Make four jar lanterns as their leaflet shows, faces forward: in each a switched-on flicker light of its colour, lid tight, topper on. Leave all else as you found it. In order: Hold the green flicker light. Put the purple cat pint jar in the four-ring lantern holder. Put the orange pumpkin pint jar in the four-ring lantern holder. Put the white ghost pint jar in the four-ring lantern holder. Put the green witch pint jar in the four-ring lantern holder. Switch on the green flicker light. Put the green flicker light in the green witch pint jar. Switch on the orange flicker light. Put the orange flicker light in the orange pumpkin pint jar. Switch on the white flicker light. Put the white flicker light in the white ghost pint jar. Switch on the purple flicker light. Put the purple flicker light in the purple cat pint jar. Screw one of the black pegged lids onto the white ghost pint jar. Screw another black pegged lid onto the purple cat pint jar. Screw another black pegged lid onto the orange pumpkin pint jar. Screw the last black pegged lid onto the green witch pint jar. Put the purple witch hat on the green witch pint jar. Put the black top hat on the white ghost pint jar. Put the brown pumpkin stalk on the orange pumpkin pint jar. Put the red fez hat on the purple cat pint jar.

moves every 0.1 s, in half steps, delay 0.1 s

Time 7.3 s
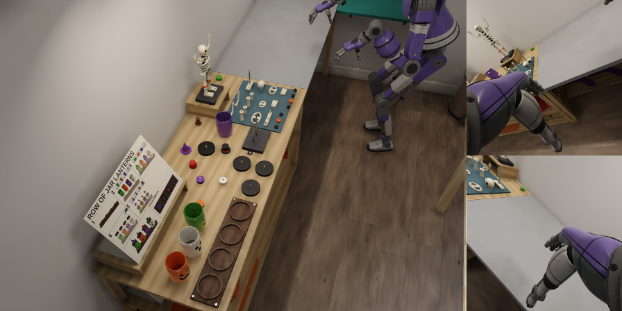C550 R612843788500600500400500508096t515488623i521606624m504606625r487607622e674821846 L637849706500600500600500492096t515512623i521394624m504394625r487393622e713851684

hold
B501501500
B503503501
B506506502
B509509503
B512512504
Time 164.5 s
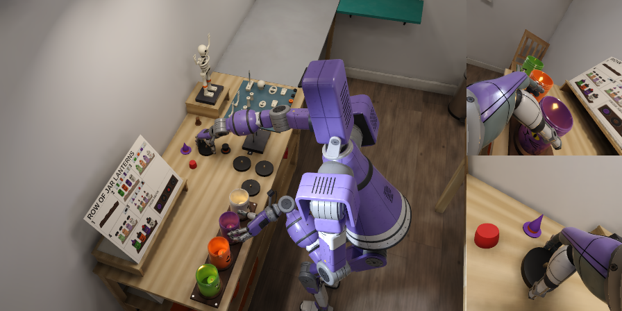C550 R442884586500600500419500558082t516498625i521594625m503595625r487589622e532810559 L478856460415542532535499594096t515509624i521398625m504397625r488397622e567852407

R500468500 L545500483
R500456500 L556500479
R500454500 L554500478
R500462500 L541500484e514486469
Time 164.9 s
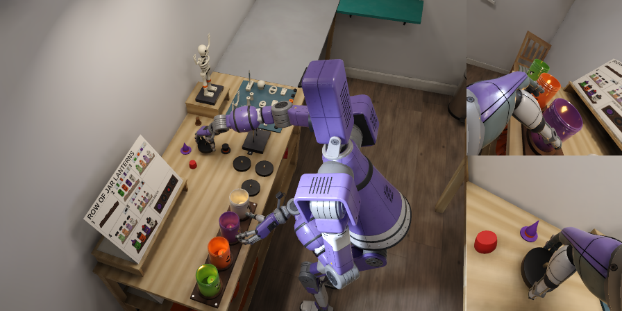C550 R442877587500600500419500558082t516497625i521594625m503594625r487589622e534809563 L488856456415543532535499594096t515509624i521398625m504397625r488397622e573850402

R498480499500500500500t499535500 L523500492e495492479
Le493498491
R498498499
hold
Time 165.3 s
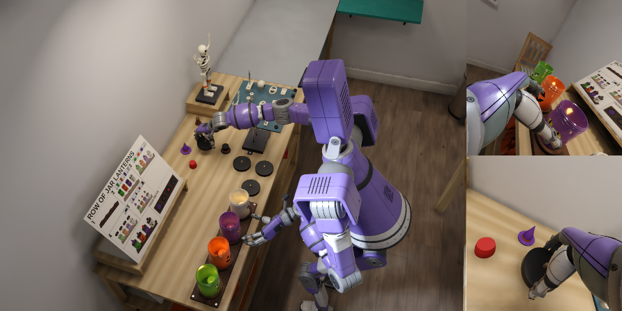C550 R442873586500600500419500558082t515497625i521594625m503594625r487589622e535807566 L492856455415542532535499594096t515509624i521398625m504397625r488397622e575848398

L500500500
hold
R500498500
R500486500e503500493 L500488500e500492500
R497466501501500503500e504498480 L497472501499500502500e497478501
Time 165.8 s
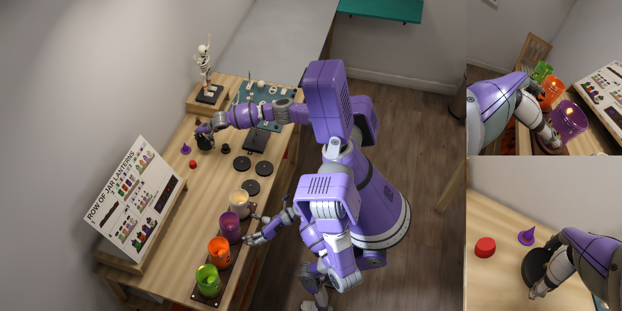C550 R442873587500600500419500558082t515497625i521594625m503594625r487589622e535807566 L492856455415542532535499594096t515509624i521398625m504397625r488397622e574848398

R497452501e501486464 L497458501e485464494
R500454500e494472455 L498458499e483458493
R501464498e491464451 L500462500e491458494
R503482499501500498500e488470454 L503474499e499468497
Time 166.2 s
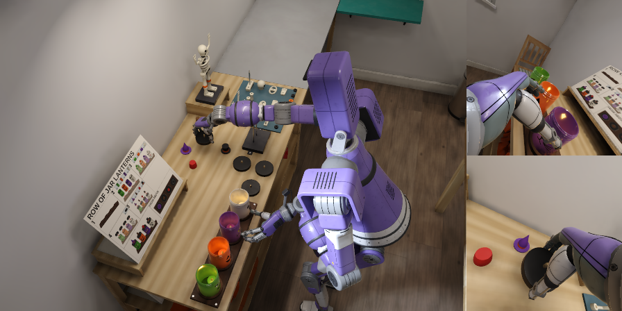C550 R441862587498600500419498558082t515497625i521594625m503594625r487589622e536804560 L491847455415542532535500594096t515509624i521398625m504397625r488397622e572841397

R505502498e489488463 L503490499e501482498
R505510498501500498500e495502481 L503502499499500497500
Re498504495
hold
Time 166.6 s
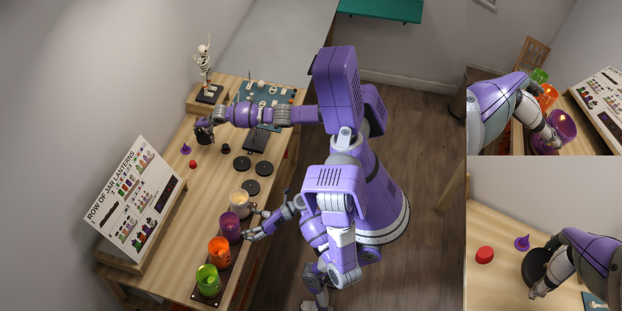C550 R443863586500600500419500558082t515497625i521594625m503594625r487589622e534800553 L492846455415543532535500594096t515509624i521398625m504397625r488397622e572837397

hold
Rt498534500m502489500r501495500 Le491502496
Le472502489
Le455500482
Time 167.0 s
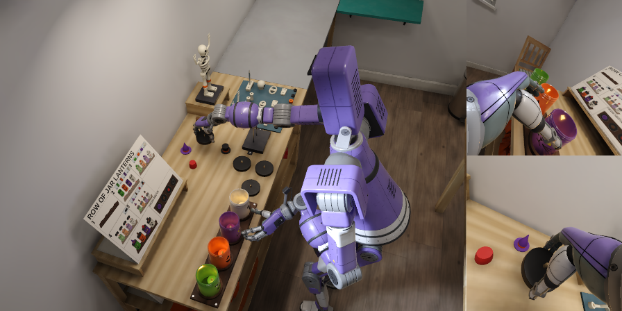C550 R442862586499600501419499558082t514497625i521594625m504595626r487589622e534800553 L492845455415543532535500594096t515509624i521398625m504397625r488397622e572837397

hold
Rt501535500m500489499 Le483498493
R500500500
hold
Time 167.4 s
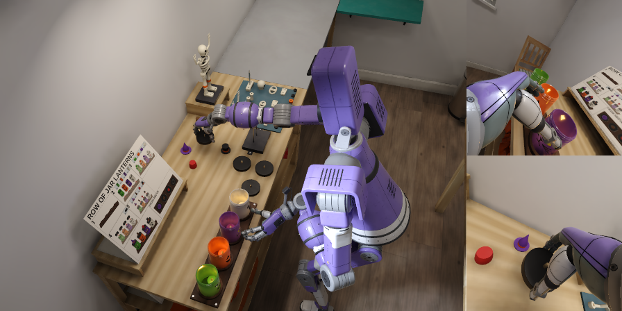C550 R442862587500600501419499558082t513497625i522593626m504594626r488589622e534801553 L492845455415543532535500594096t515509624i521398625m504397625r488397622e566837395

hold
Rt502535500 L500500500 B500501500
B500506500
B500512499
B501519499
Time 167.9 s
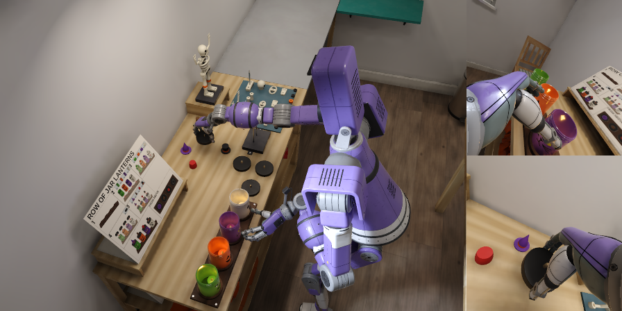C550 R442862586499600501419499558082t514497625i522594626m504594625r488589622e534801552 L492845454415543532535500594096t515509624i521398625m504397625r488397622e565837394

B501525499
B501530499
B500533498
B500535498
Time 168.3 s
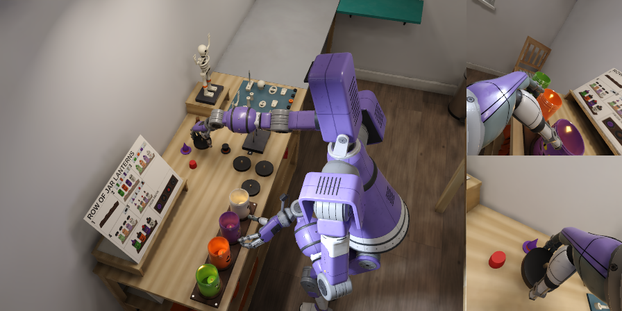C550 R439862578499600501419499559082t514497625i522594626m504594625r488589622e530801544 L488845446415543532535500594096t515509624i521398625m504397625r488397622e561837385

R500500500 B501537498
Rt502535500i498478499 B501536498
B501533498
B501531498
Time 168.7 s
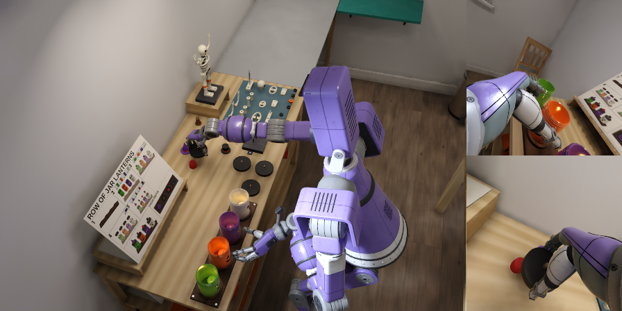C550 R434862564499600501419499559082t514497625i522593625m504594625r488589622e525800530 L482846432416543533536500593096t515509624i521398625m504397625r488397622e555837371

B501527499
B500521499
B500514499
B500507500
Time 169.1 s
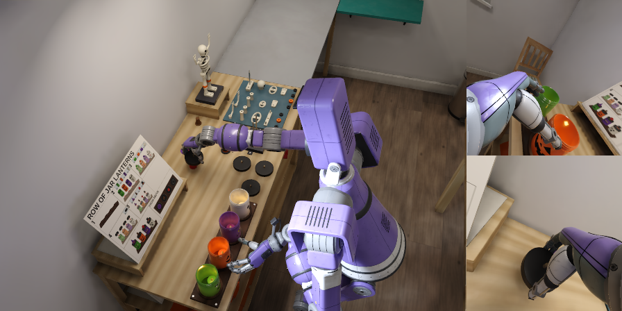C550 R430862554500600501420499559082t515497625i521593625m504594625r488588622e521800520 L478846422416543533536500593096t515509624i521398625m504397625r488397622e551837361

hold
hold
hold
hold
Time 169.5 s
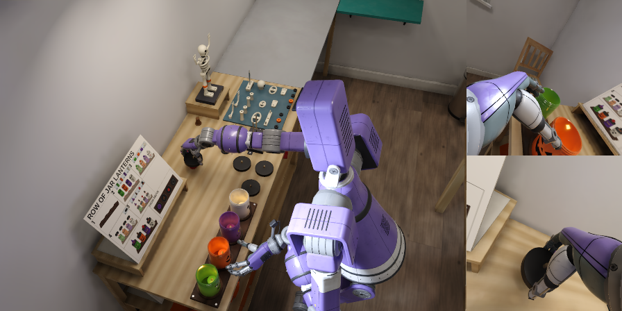C550 R429862553500600501420499559082t515497625i521593625m504594625r488588622e521800518 L478845421416543533536500593096t515509624i521398625m504397625r488397622e550837359

R501500498500498500500 L499500502
R512500498499490502500 L497496512497504501500
R524500494500478506500 L495490528493508502500
R546496488501454509500 L489480556488516504500
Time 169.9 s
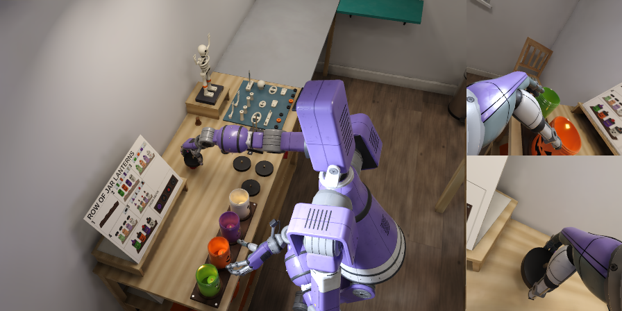C550 R430862553499600501418499557082t515497625i521593625m504594625r488588622e522802520 L477845421416543533537501593096t515509624i521398625m504397625r488397622e550837360

R560486474502432512500 L483474581484520507500
R566474459506414511500t500535500m500490500r501497500 L479474603488522508500
R563464439511400511500 L476476620497522507500e459522583
R553458420517394505500 L479478625513518505500e464516591
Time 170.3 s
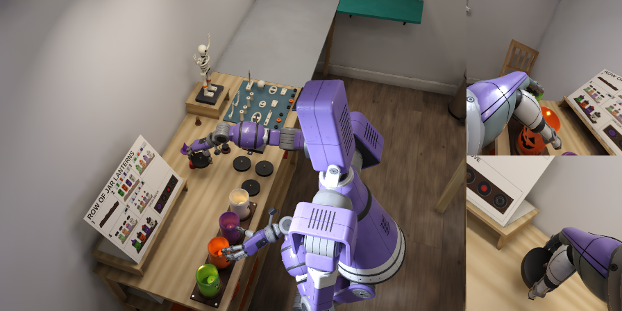C550 R441860548492600501402492518082t515497625i521593625m504594625r488588622e542812531 L474841437419543540548510587096t515509624i521398625m504397625r488397622e545841370

R545458404522394500500 L486480623527512502500e479512597
R540462387522392498500 L506478621534508496500e497506604
R543470381522394494500 L528480614529504492500e512500601
R543468381520394493500 L552492602515502489500e508494594
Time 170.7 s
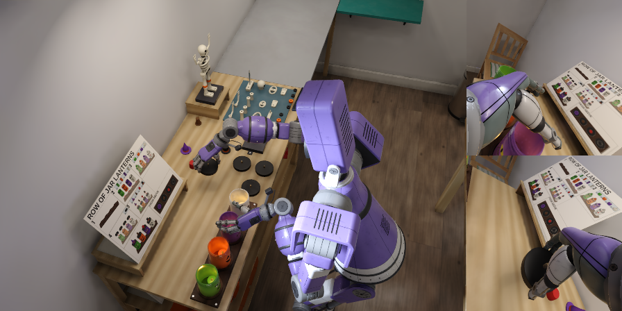C550 R450852529486599508417493445082t515497625i521593625m504594626r488588622e549810538 L472836463422534552556499583096t515509624i521398625m504397625r488397622e540844391

R542468383518392492500 L565512592502498490500e491490582
R545470391514392493500t499535500m501490499r501496500 L563546574492492493500e476486572
R547470402509394493500 L551574557488486497500e472482566
R553472414507394492500 L530600544487478499500e471476568
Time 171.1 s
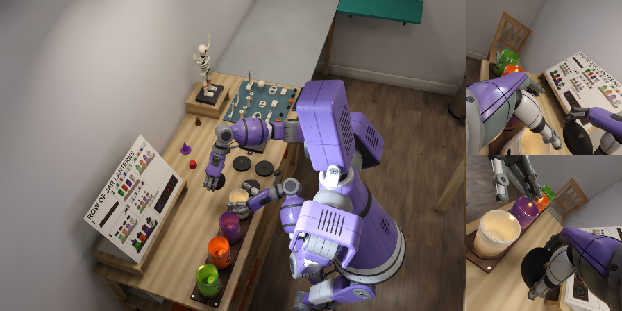C550 R459846508483598511468506405082t515497625i521593625m504594626r488589622e541806536 L482837481423536553554491584096t515509624i521398625m504397625r488397622e539842409

R560474425506392491500 L508610533490474503500e474470576
R564478441504392489500 L488604525494478504500e475468570
R563484454505392487500e450454485 L478592517495486502500t500497500i500501500m500503500r500503500e476468561
R555498474505394483500e445428491 L474572511498492499500t500495500i500503500m500505500r500505500e479472548
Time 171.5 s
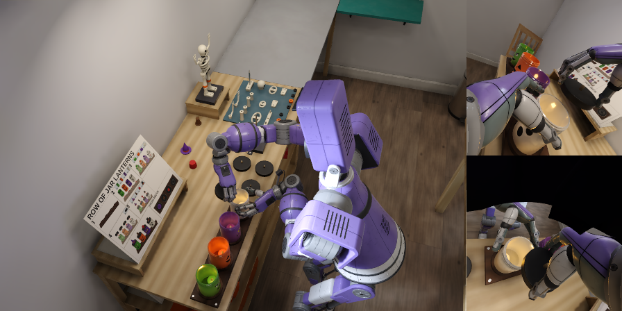C550 R472841490483598502551511415082t514497625i521593625m504594625r488589622e532802531 L486860489415537536539499592096t515509624i521398625m504397625r488397622e533836424

R544510498505396481500e443416486 L476554508t500495500i500504500m500505500r500505500e487478533
R526524515506412479500e448430475 L485534505t500495500i500504500m500505500r500505500e495488519
R515526523507428481500e454446469 L492518503t500494500i500504500m500505500r500505500
R505520519507454488500e469466475 L497508501t500494500i500504500m500505500r500505500
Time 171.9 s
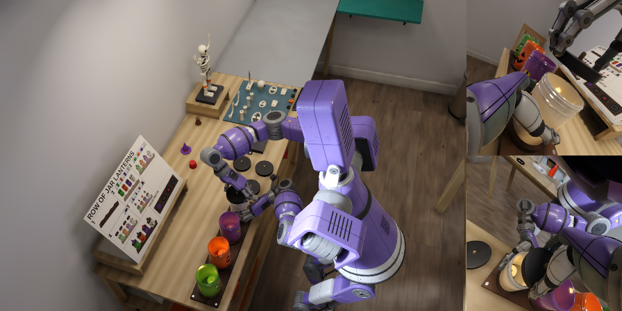C550 R482843488495600498595504470082t514497625i521593625m504594625r488589622e522788528 L481871491413537533535500594085t515503624i521403626m504403625r488403622e531831432

R503512514505472493500e482480484 Lt499500500i500504500m500505500r500505500
R500506506e492490493 Lt499501500i500504500m500505500r500505500
Li500504500m500499500r499500500
R500500500500500500500 Li500504500m500499500r500499500
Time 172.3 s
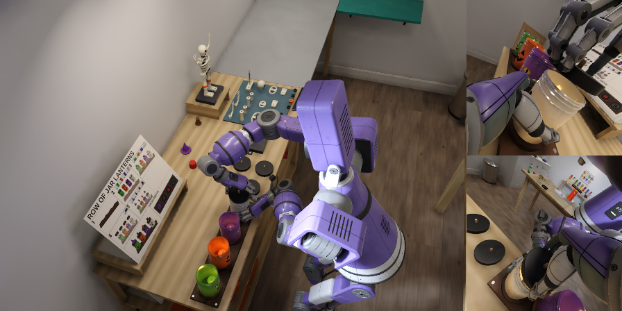C550 R483846491502600500600498493082t514497625i521593625m504594625r488589622e517783525 L481872491413537533535500594078t515501624i521407626m504408625r488408621e530831432

Li500504500
Lt500491501i500502500m500503500r500501500
Lt501477501i500509501m500507500r500503500
R499500502500496500500 Lt502465498i500517500m500510500r500505500
R499502502498490499500 Lt502463496i499520499m500511499r500506500
R497504501498484499500e491486494 Li499521499m500512499
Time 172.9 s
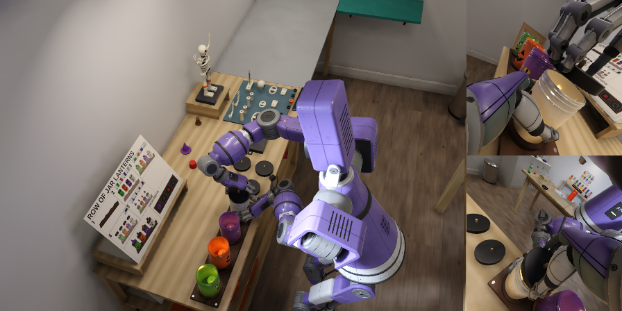C550 R483846491502600500600498494082t514497625i521593625m504594625r488589622e517783525 L481872491413538533536500593073t516498625i521411626m504408625r487408621e530831432

R499506502498478499500e488476491 Lt501465496r500506500
R499506502498476499500e488478491 Lr501507500
R499508502498480499500
R499514502498488499500e494494493
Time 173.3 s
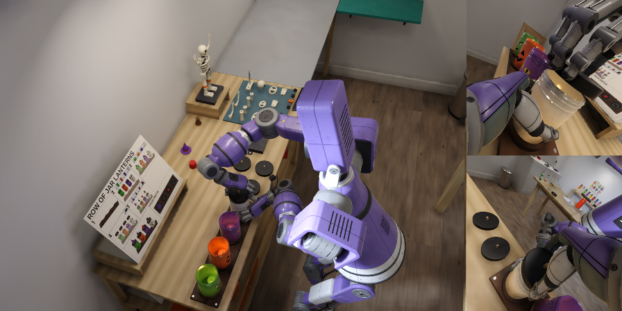C550 R483847492502600499600498509082t514497625i521593625m504594625r488589622e515779523 L481872491413538533535500593072t516497624i521411626m504409625r487408621e530831432

R499516502
R500520500500498500500
R502524501
R500520500500502500500
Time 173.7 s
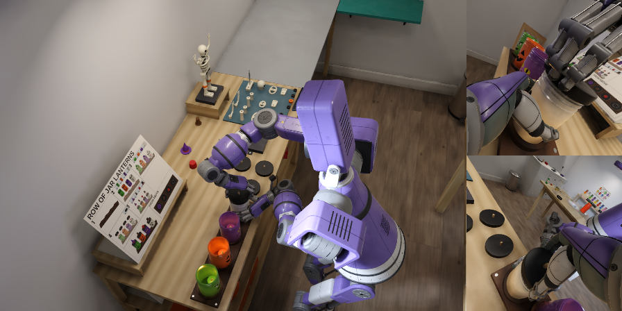C550 R483850492503600498599497514082t514497625i521593625m504594625r488589622e514779522 L481872491413538533536500593072t516497624i521411626m504409625r488408621e530831432

R500514500500506500500
R500508500500520500500
R502508501500540500500t503535500r501494500
R502510501500566500500
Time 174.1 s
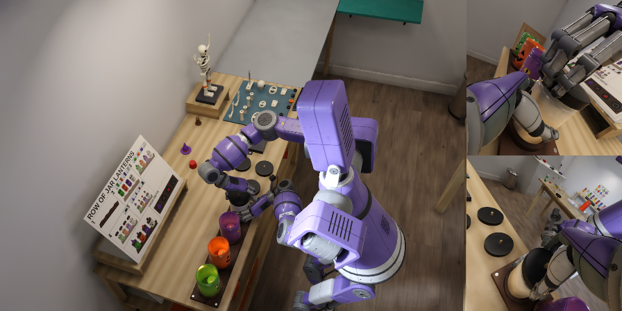C550 R483853492503600498600498509082t513497625i522593625m504594625r488589622e515781522 L481872491413538533536500593072t516497624i521411626m504409625r488408621e530831432

R503510499500590500500e531514540
R501508498500606500500e548516553
R500508500498612499500e561520563
R500510500498612499500e572518567
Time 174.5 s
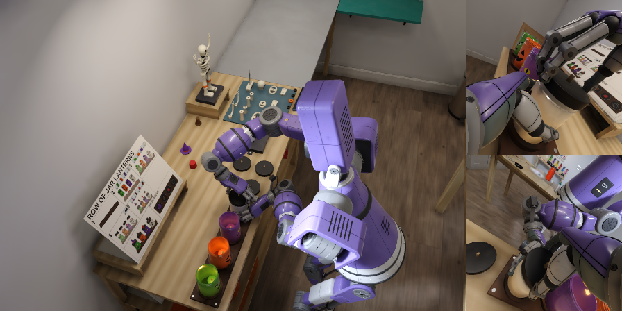C550 R483853492501600498588498453082t514497625i522593625m504595625r488589621e521783530 L481872491414538533536500593072t515497624i521411626m504409625r488408621e530831432

R500510500498614499500e581512568
R500508500498616499500e588506567
R499508502498614499500e589498559
R497510501498608499500e580492549
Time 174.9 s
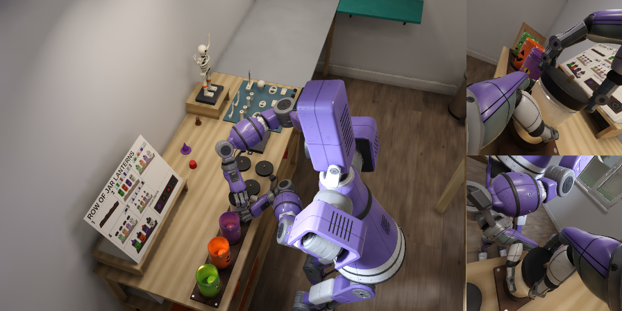C550 R483853491498600498528498404081t515498625i522594625m504595625r488589621e537785544 L481872491414538533536500593072t515497624i521411626m504409625r488408621e530831432

R497510501500600500500
R499510502500592500500
R499508504497584501500
R499510504497574501500e527484513
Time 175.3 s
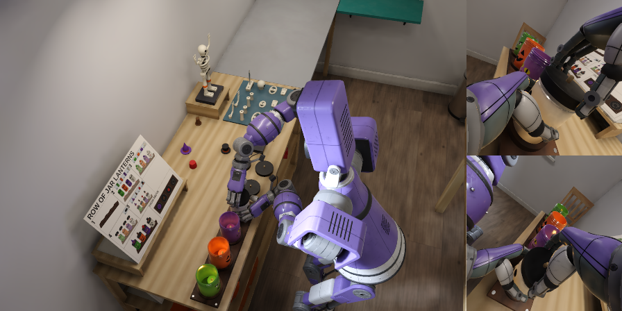C550 R483853491497600500459499409082t516498625i522594625m504594625r488589621e550782552 L481872491414538533536500593072t515498624i521411626m504409625r488408621e530831432

R499510502498568499500
R500510500500570500500
R499510502500578500500t499534500m500490500r501496500
R499510504499584502500
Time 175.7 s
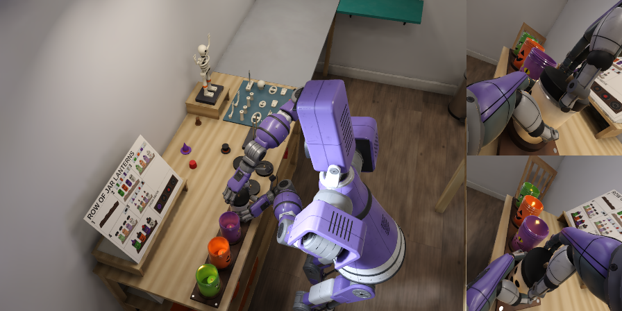C550 R483853490497600501420498440082t516497625i522593625m504594625r488588621e555782553 L481872491413538533536500593072t515498624i521411626m504409625r488408621e530830432

R499508504499586502500
R499508504499586502500e482554476
R497508503499574502500
R499508504502562501500
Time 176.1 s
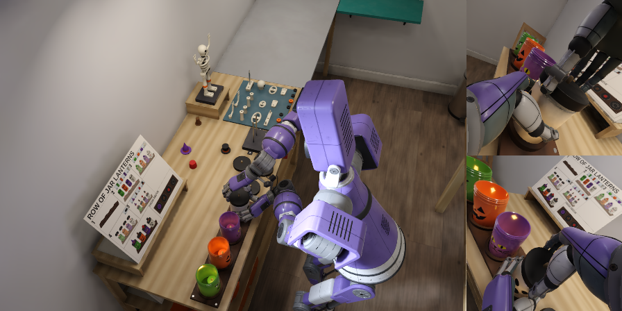C550 R483854490498600502400498494082t515497625i522593625m504594625r488589621e555793550 L481872491414538533536500593072t515498624i521411626m504409625r488408621e530831432

R499508504502552501500
R500508506500550500500
R500508506500548500500t508534501i497479500r500494500
R502508507502548501500t511534501e473524470
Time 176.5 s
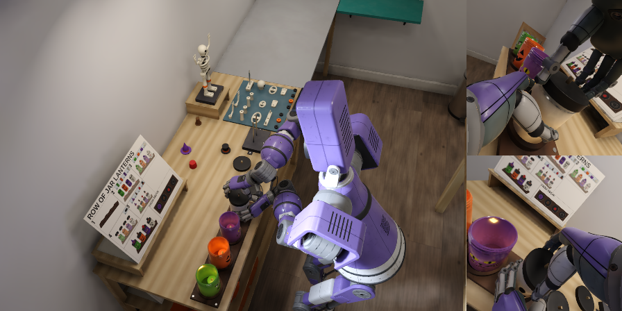C550 R482854490498600502405497531081t508497625i523592625m505594625r489590621e549800544 L481872492414538534537500593072t515498624i521412626m504409625r488408621e530831432

R502508507503550499500t513535501i496480500e469522469
R502508505501550498500t514535501
R502508505501546498500t515535501 Lt504464497i499518499m500510499r499506501
R502506507501540498500t516535501i495481500
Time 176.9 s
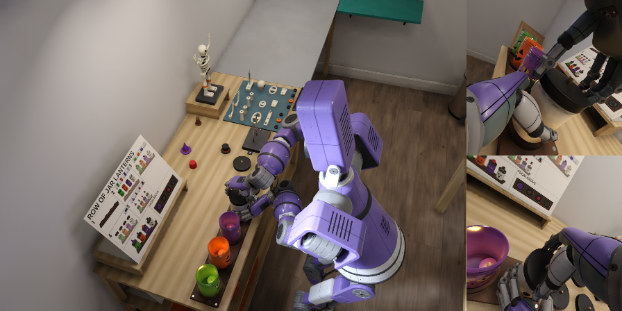C550 R482854490499600503418497558081t508497625i523591625m505594625r488591621e544804539 L481872492414537535538499593071t513498624i521413626m504410626r488409621e530831431

R502506507501530498500
R502506507501522498500t517536501m498490500 Lt506466497
hold
Rt518536501
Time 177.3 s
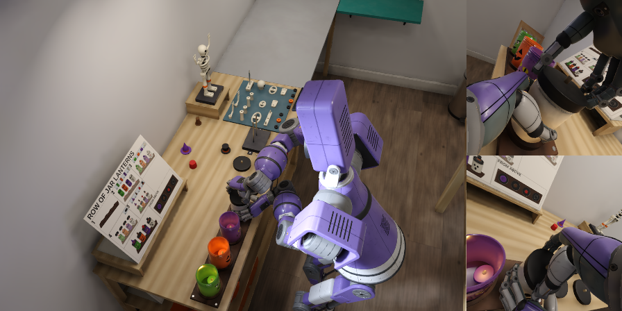C550 R482854490499600503429497571081t510497625i523591626m505594625r488590621e541807535 L480872492414537536538500592069t513497624i522413626m504411626r488409622e530831431

R502506505500510500500
Lt507465497i498517499r499505500
hold
Rt512529502i497485500m499493500r500495500 Lt506472499i498514500m500507499r499504500
